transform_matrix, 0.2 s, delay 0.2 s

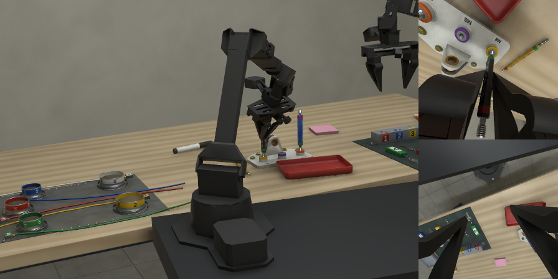R 286 -41 255, -3 -1 -100, -3 100 -1, 66. L 528 222 90, 39 18 -90, -41 91 0, 12. Camera -1266 807 638, 93 -22 -28, -25 -97 -4
right matrix: -0.999 -0.032 -0.030 0.286 -0.032 0.999 -0.010 -0.041 0.030 -0.009 -0.999 0.255; gripper: 0.066
left matrix: -0.823 -0.410 0.392 0.528 -0.371 0.912 0.175 0.222 -0.430 -0.001 -0.903 0.090; gripper: 0.012

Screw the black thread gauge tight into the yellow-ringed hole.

left matrix: -0.879 0.234 0.415 0.528 0.213 0.972 -0.097 0.222 -0.426 0.003 -0.905 0.090; gripper: 0.008
